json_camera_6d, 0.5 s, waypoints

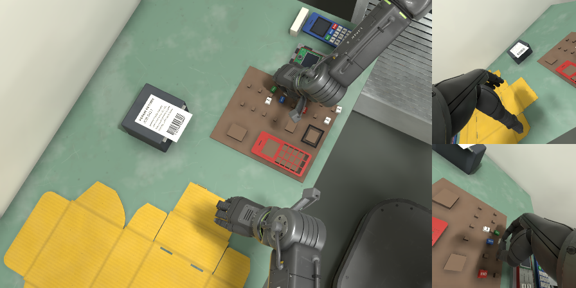R 167 -122 1241, 14 29 95, -67 -67 31, 0, tips 14 29 91, 15 48 92, 5 36 58, -8 34 51, -18 33 46. L 63 139 1002, 10 30 95, 88 43 -22, 81, tips 13 10 103, 18 -89 104, 3 -90 105, -11 -90 102, -24 -88 86. Camera 2010, -9 -30 -95
{"right": {"position": [0.167, -0.122, 1.241], "rotation": [-0.727, 0.679, -0.102, -0.671, -0.673, 0.311], "gripper": 0.000, "thumb": [0.014, 0.029, 0.091], "index": [0.015, 0.048, 0.092], "middle": [0.005, 0.036, 0.058], "ring": [-0.008, 0.034, 0.051], "little": [-0.018, 0.033, 0.046]}, "left": {"position": [0.063, 0.139, 1.002], "rotation": [0.474, -0.853, 0.220, 0.875, 0.429, -0.223], "gripper": 0.081, "thumb": [0.013, 0.010, 0.103], "index": [0.018, -0.089, 0.104], "middle": [0.003, -0.090, 0.105], "ring": [-0.011, -0.090, 0.102], "little": [-0.024, -0.088, 0.086]}}

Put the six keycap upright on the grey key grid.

{"right": {"position": [0.268, -0.188, 1.260], "rotation": [-0.561, 0.816, -0.140, -0.805, -0.498, 0.321], "gripper": 0.000, "thumb": [0.014, 0.032, 0.089], "index": [0.015, 0.046, 0.090], "middle": [0.005, 0.036, 0.057], "ring": [-0.008, 0.034, 0.051], "little": [-0.017, 0.033, 0.047]}, "left": {"position": [0.063, 0.138, 1.002], "rotation": [0.474, -0.852, 0.221, 0.875, 0.429, -0.223], "gripper": 0.081, "thumb": [0.013, 0.010, 0.103], "index": [0.018, -0.089, 0.104], "middle": [0.003, -0.090, 0.105], "ring": [-0.011, -0.090, 0.102], "little": [-0.024, -0.088, 0.086]}}
